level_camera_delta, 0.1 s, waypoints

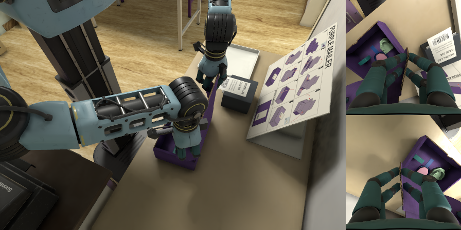R 9 559 269, -1 100 1, -22 -1 97, 0, tips 19 -12 131, 19 2 129, -19 5 130, -19 -11 129. L 100 559 498, -1 100 1, 83 0 56, 0, tips 19 14 130, 19 0 128, -19 -8 131, -19 6 130. Base. Camera 1535, -4 83 56, 100 5 0

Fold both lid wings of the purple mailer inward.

R497503526499575494501t500515493i500485491m500484491r500514494 L480503482497424494500t500487495i500514491m500520489r500483491 B500500500
